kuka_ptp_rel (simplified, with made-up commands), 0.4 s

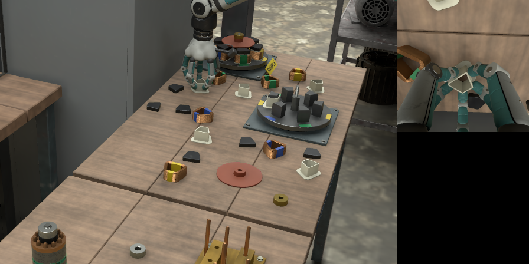R joints 11 76 46 0 58 -48, 768 -132 887, 1 0 -100, 79 61 0, 33, tips 0 -25 147, 26 -9 147, 14 20 147, -14 19 148, -25 -8 147. Torso joints 804. Base. Camera 219 1644 1707, 26 -84 -47, -94 -32 6

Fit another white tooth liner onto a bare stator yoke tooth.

PTP_REL {A1 0.01, A2 -1.22, A3 0.98, A4 0.00, A5 0.23, A6 -0.01}
GRIP(16.9)
SET_thumb({thumb_x 0.0, thumb_y 6.4, thumb_z -3.2})
SET_index({index_x -7.8, index_y 3.5, index_z -4.0})
SET_middle({middle_x -4.4, middle_y -6.8, middle_z -3.5})
SET_ring({ring_x 5.3, ring_y -6.7, ring_z -4.5})
SET_little({little_x 7.7, little_y 3.0, little_z -3.5})
